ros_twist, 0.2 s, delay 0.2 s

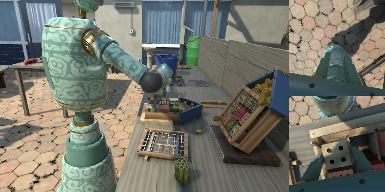R 349 -258 79, -20 13 -97, 57 82 -1, 62. L 343 330 161, 0 -1 -100, 54 -84 1, 29. Base. Camera -208 -1124 514, 47 82 -34, 87 -49 1

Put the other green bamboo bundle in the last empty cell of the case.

right_twist: {linear: {x: 0.001, y: 0.000, z: 0.053}, angular: {x: 0.00, y: 0.00, z: 0.00}}
right_gripper: {position: 0.067}
left_twist: {linear: {x: 0.000, y: 0.000, z: 0.000}, angular: {x: 0.00, y: 0.00, z: 0.00}}
left_gripper: {position: 0.029}
cmd_vel: {linear: {x: 0.000, y: 0.000}, angular: {z: 0.00}}
